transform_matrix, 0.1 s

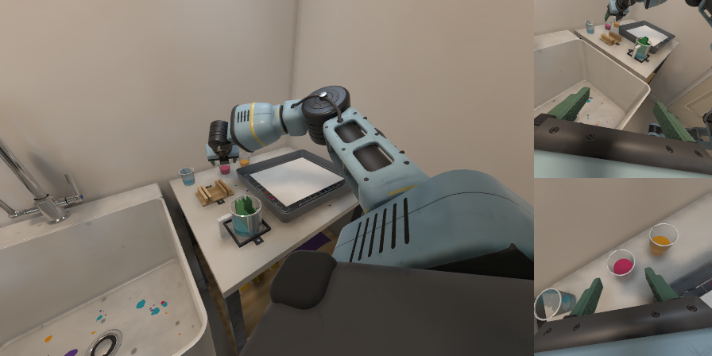R 690 -539 80, 51 -46 -73, -67 -74 1, 74. L 448 86 165, 14 -86 -50, -99 -17 1, 110. Base. Head -58 32. Camera 186 -76 406, 46 -72 -52, -84 -54 0
right matrix: 0.544 -0.667 0.508 0.690 -0.482 -0.745 -0.462 -0.539 0.687 0.007 -0.727 0.080; gripper: 0.074
left matrix: 0.092 -0.986 0.138 0.448 -0.490 -0.166 -0.856 0.086 0.867 0.011 -0.498 0.165; gripper: 0.110
base: 0.000 0.000 0.000
head: -1.005 0.552

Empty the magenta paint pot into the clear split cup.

right matrix: 0.545 -0.667 0.509 0.694 -0.481 -0.745 -0.462 -0.541 0.687 0.007 -0.727 0.074; gripper: 0.070
left matrix: 0.092 -0.986 0.138 0.448 -0.490 -0.166 -0.856 0.086 0.867 0.012 -0.498 0.165
head: -1.003 0.553
